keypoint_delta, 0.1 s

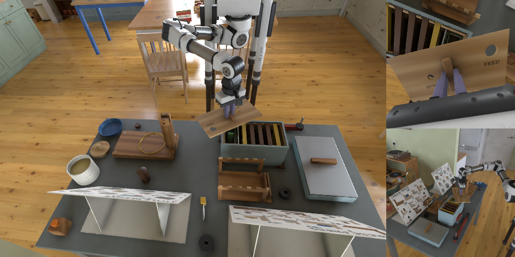R 105 628 651, -1 100 0, -90 -1 -43, 15. Base. Camera 848, -6 74 67, 100 8 0

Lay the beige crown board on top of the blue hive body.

R532503504490499488512499510 B500500500
